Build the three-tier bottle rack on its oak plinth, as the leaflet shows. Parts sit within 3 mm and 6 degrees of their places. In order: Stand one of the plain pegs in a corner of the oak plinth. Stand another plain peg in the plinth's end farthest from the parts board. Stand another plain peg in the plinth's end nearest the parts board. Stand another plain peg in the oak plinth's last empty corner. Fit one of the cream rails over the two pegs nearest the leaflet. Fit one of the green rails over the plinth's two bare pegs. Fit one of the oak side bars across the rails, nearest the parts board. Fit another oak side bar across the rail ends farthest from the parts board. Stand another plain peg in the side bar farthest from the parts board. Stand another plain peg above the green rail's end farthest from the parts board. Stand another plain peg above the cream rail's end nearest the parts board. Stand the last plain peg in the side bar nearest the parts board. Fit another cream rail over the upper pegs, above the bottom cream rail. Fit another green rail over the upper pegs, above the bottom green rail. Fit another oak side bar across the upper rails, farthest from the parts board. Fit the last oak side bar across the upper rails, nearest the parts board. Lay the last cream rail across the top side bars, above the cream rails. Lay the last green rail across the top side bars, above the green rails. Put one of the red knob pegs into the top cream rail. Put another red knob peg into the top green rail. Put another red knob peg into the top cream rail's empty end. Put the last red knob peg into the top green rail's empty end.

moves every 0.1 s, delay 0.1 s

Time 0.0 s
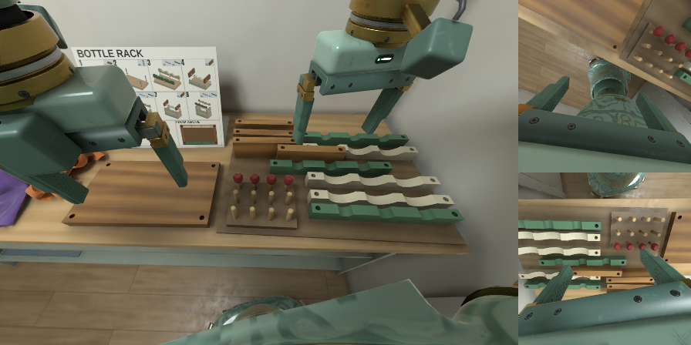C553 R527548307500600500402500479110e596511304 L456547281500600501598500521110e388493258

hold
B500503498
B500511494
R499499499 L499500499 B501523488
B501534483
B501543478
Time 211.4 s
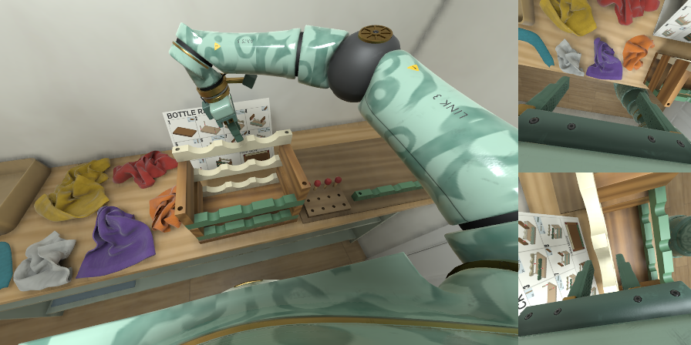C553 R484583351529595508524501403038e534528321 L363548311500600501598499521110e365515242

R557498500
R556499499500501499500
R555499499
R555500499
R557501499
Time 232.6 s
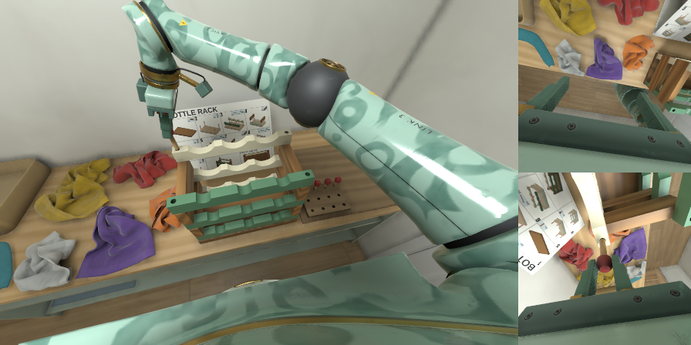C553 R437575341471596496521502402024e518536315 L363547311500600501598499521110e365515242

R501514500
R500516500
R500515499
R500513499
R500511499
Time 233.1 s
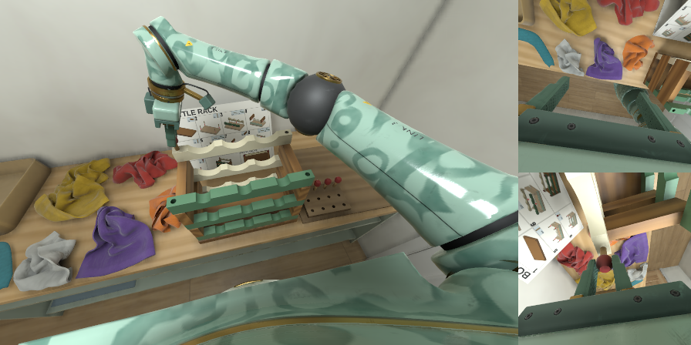C553 R437583341471596496521502402024e519540315 L363547311500600501598499521110e365515242

R500510500
R500510500
R500511499
R500508499
hold
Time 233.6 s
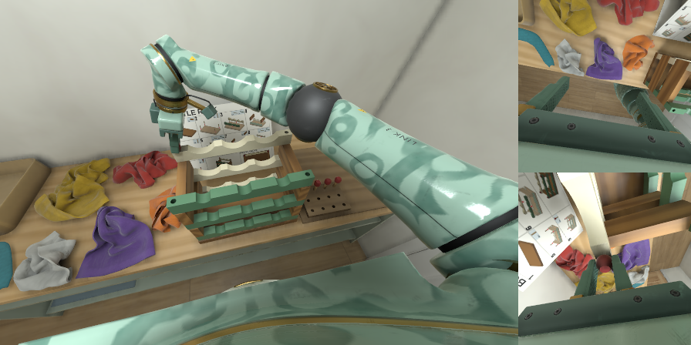C553 R437588341471596496521502402024e519544315 L363547311500600501598499521110e365515242

R501501500
hold
R501501500500500500516
hold
hold
R500499499
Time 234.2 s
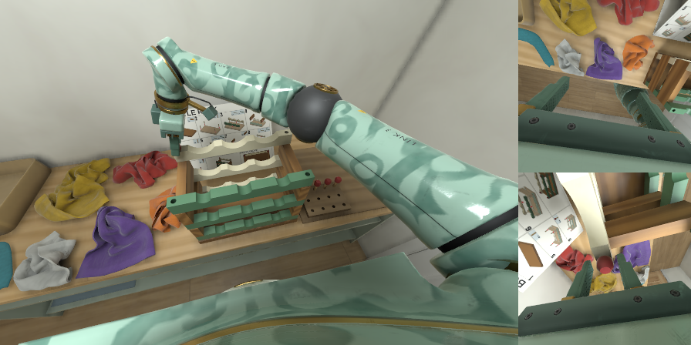C553 R437589341471596496521502402040e519544315 L363547311500600501598499521110e365515242

R500497499
R500490499
R502482500
R511475500500500499500
R523474501500500498503
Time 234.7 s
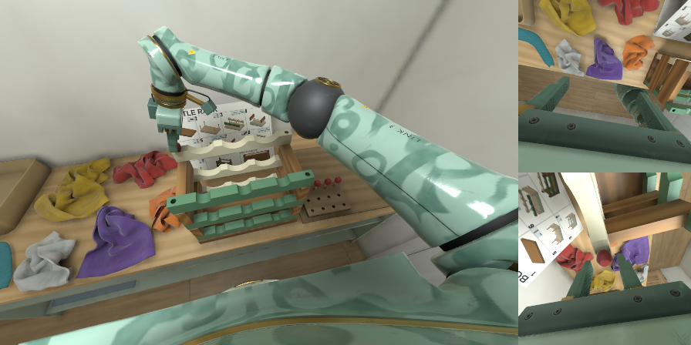C553 R438584341471596496521502402040e520542316 L363547311500600501598499521110e365515242

R539484503500500497500
R552496503500500497494
R557502503501500496500
R559503503501500495500
R558503503500500495500
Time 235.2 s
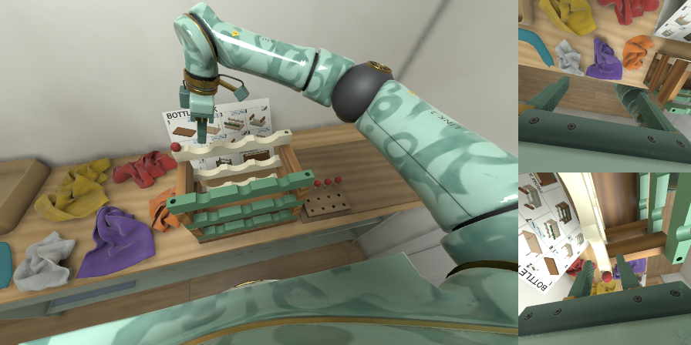C553 R461579342476597498521503402037e539539323 L363547311500600501598499521110e365515242

R558503503500500495500
R558504503500500495500
R558504503500500495500e547502496
R558503503500500495500
R558503502500500495500
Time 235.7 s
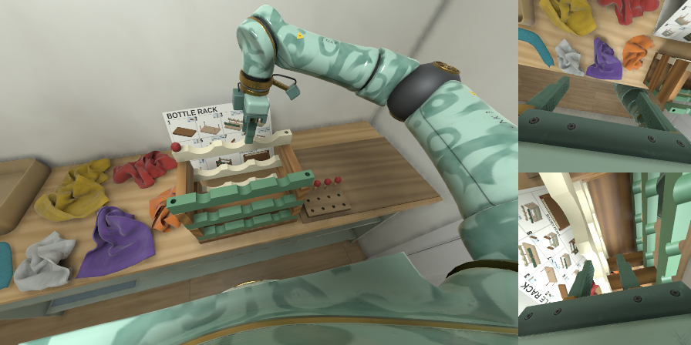C553 R491581344484599498521502402037e565540324 L363548311500600501598499521110e365515242

R558504502500500495500
R558504503501499495500
R557507503501499495500
R554513503500500495500
R546527502500500496500
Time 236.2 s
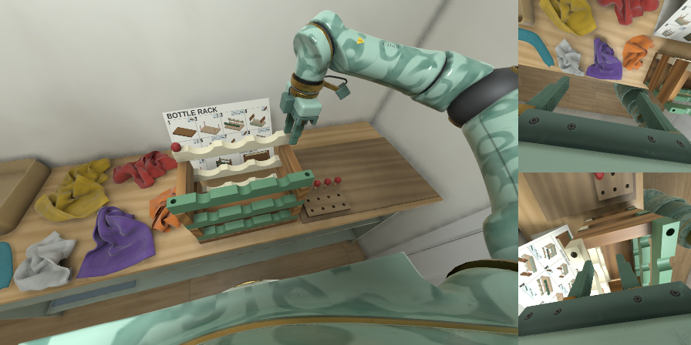C553 R521584346491600500522502402037e589539317 L363548311500600501598499521110e365515242

R538540502500500497500
R531546502500500497500
R528548502
R527549501501500498500
R527549501501500498500
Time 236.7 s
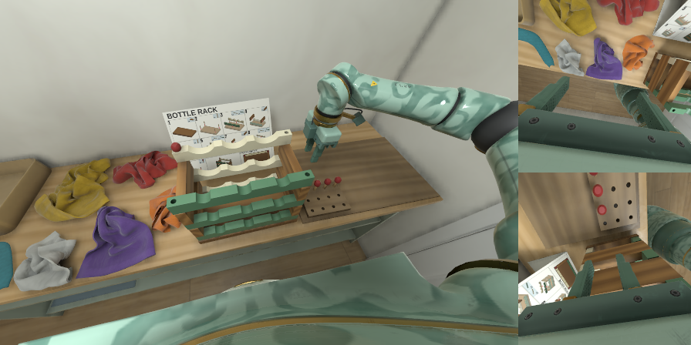C553 R539606347496600499522500402037e601547309 L363548311500600501598499521110e365515242

R527549501501500497500
R526548501
R522543501501501498500
R518537501
R511527501
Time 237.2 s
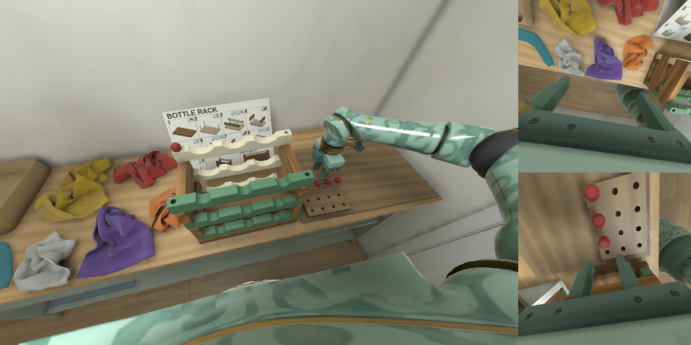C553 R552631347500600500522500402037e606556303 L363548311500600501598499521110e365515242

R505518500
R502509500
hold
hold
hold
hold
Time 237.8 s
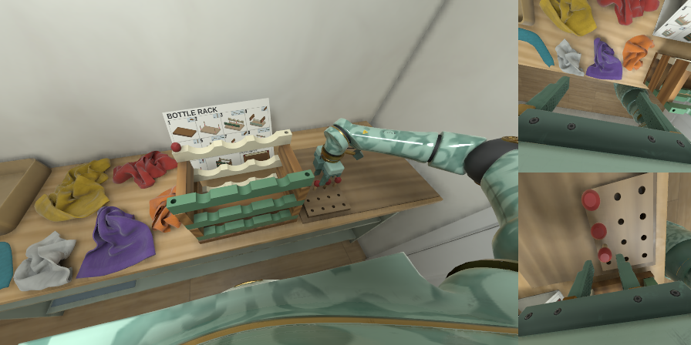C553 R555638348500600500521500402037e606560302 L363548311500600501598500521110e365515242

R499508499
R499517499500500499500
R500520499
R500517499
R500510499
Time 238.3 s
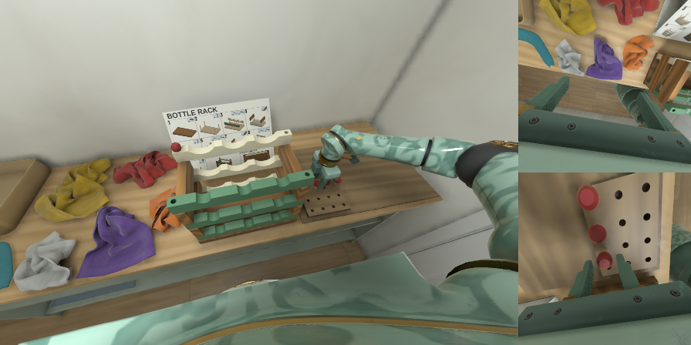C553 R555644348501600500521500402037e604563302 L363548311500600501598500521110e365515242

hold
hold
R500500500500500500462
hold
hold
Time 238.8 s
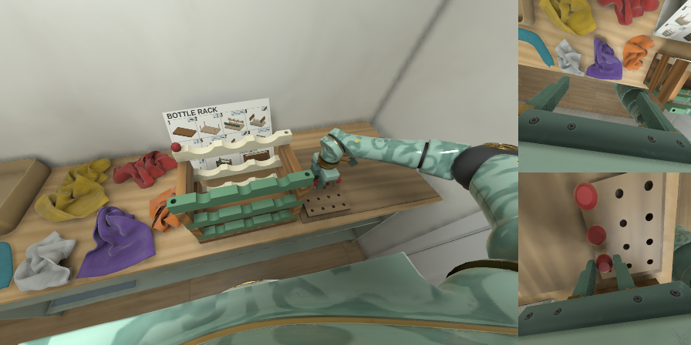C553 R554646348501600500521500402025e603564302 L363548311500600501598500521110e365515242

hold
R500499500
R500494500
R501488500
R501482500
R500479499
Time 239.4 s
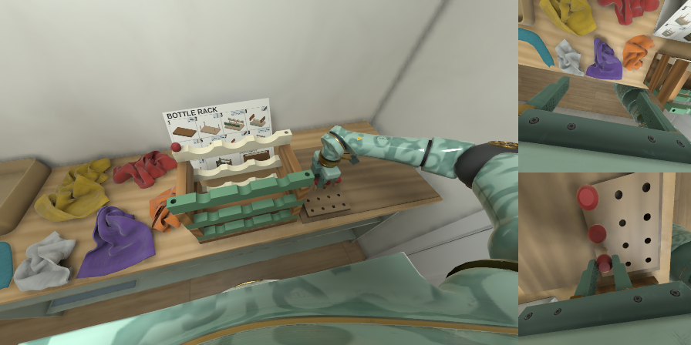C553 R555643348501600500521500402024e604563302 L363548311500600501598500521110e365515242

R500481499
R500487499
R500493500
hold
hold
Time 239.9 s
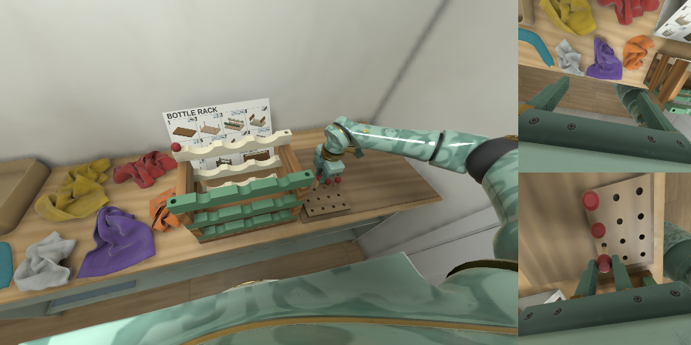C553 R555636347501600500521500402024e606559302 L363548311500600501598500521110e365515242

hold
R498491499
R495481497
R489468495e502484504
R484458492
R481452491
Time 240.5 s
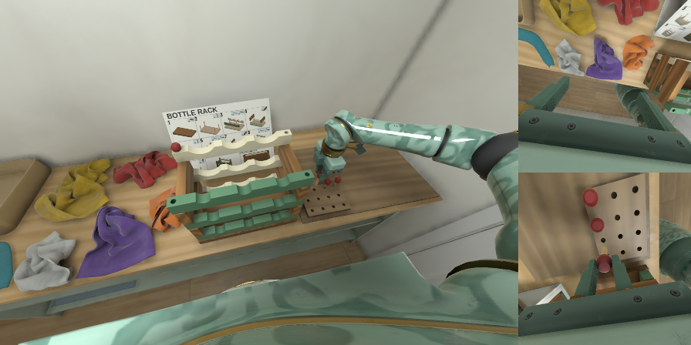C553 R552628346501600501521501402024e606556303 L363547311500600501598500521110e365515242

R480450490
R479448490
R479448490
R478448490
R478449489500499500500
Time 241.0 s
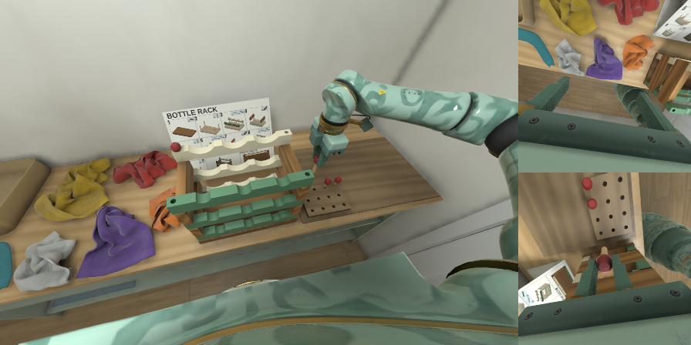C553 R542602342501600501521501402024e604545307 L363547311500600501598500521110e365515242

R475452488
R470456485
R462467483
R455476480
R452482478
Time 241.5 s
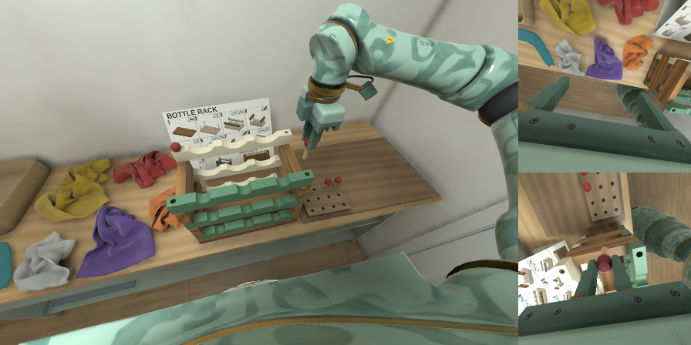C553 R526579335501600501522501402024e594535314 L363547311500600501598500521110e365515242

R452485477
R451486477
R451488477499500500500
R450492477
R449495477
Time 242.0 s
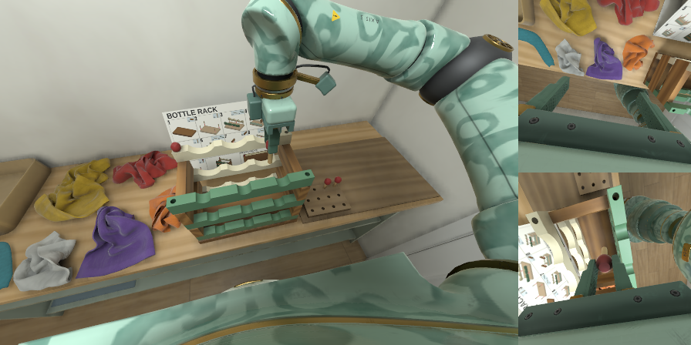C553 R501571323502600501522501402024e570530323 L363547311500600501598500521110e365515242

R449497477
R450499477
R450500477
R450500477
R449500477
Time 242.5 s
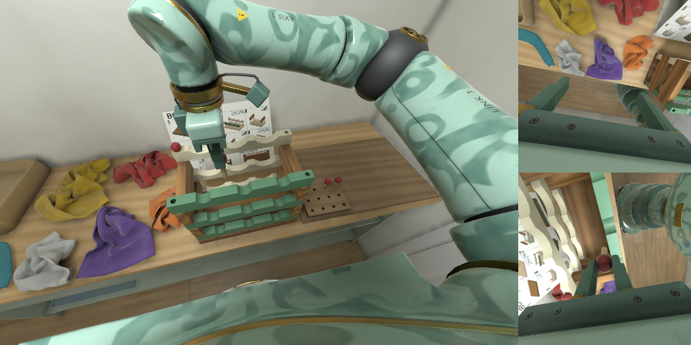C553 R474569311502600501522500402024e542529323 L363547311500600501598500521110e365515242

R450501478
R456503480
R465507484
R479511491
R491513497
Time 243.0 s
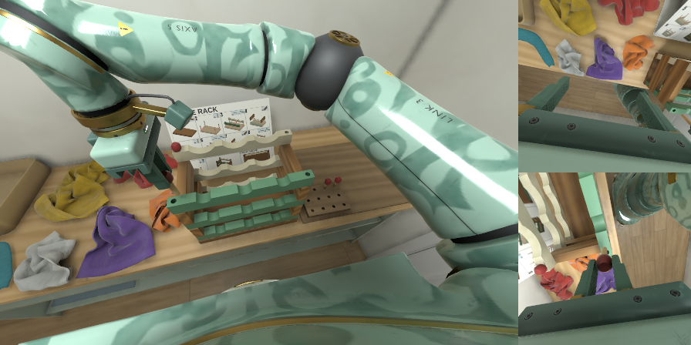C553 R450571300502600501522501402024e518528314 L363547311500600501598500521110e365515242

R498509500500500500500
hold
hold
hold
hold
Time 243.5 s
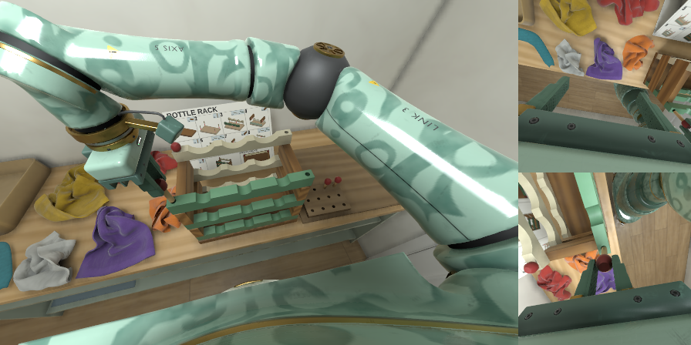C553 R447574299502600501522501402024e516531313 L363547311500600501598500521110e365515242

hold
R500502501
R500505501
R500509501500500501500
R501511500
R501514500
